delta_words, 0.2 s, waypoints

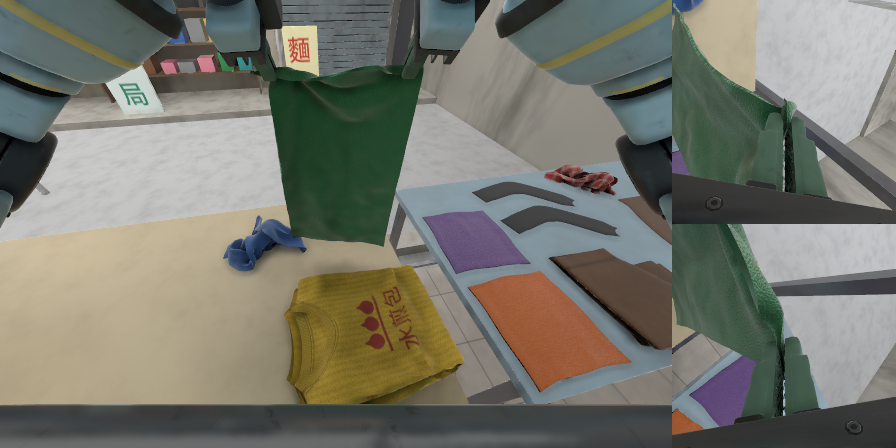R 115 76 420, -3 75 66, 4 -66 75, 4. L -105 78 417, 4 76 65, -3 -65 76, 4. Base. Head 0 45. Camera 1397, 0 71 71, 100 0 0

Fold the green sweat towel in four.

R right 5 up 10 near 61 tipnear 1 tipright 2 close 4 L left 8 up 10 near 61 tipnear 1 tipleft 3 close 3 B500500500
